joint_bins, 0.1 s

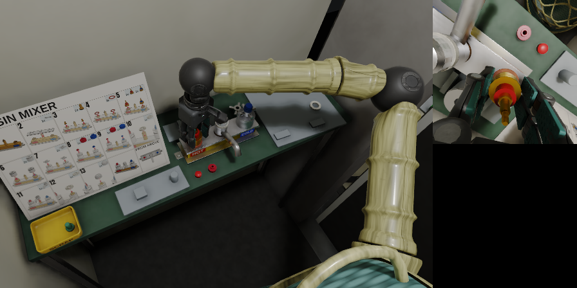R joints 113 31 85 110 -70 -89 -133, 637 6 86, 0 0 -100, -51 86 0, 42. Torso joints 465. Base. Camera 147 155 832, 50 -22 -84, -29 -95 8

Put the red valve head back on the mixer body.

128 128 127 129 127 129 128 73 128 128 128 128
